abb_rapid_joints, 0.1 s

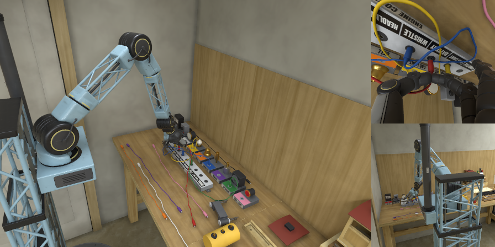R joints -19 48 -3 116 -32 -20 -72, 731 238 80, 47 29 -84, -54 84 -1, 0, tips 0 -13 158, 30 94 177, 0 4 160, -30 95 176. Torso joints 664. Base. Camera 111 -981 973, 42 77 -47, 89 -46 5
MoveAbsJ [-19.0,48.4,-3.4,116.4,-31.9,-20.2,-72.0], vmax, fine, tool0;
g_MoveTo 0.0;
Set_thumb [0.0,-13.5,158.5];
Set_index [30.3,94.5,176.6];
Set_middle [0.0,4.4,160.2];
Set_ring [-30.3,94.8,176.2];
Set_torso [664.3];
Set_base [0.0,0.0,0.0];

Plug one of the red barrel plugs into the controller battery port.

MoveAbsJ [-18.9,48.8,-3.3,116.2,-32.0,-20.1,-71.9], vmax, fine, tool0;
Set_thumb [0.0,-0.5,150.5];
Set_index [30.3,101.5,172.6];
Set_middle [0.0,-15.7,147.2];
Set_ring [-30.3,100.9,173.2];
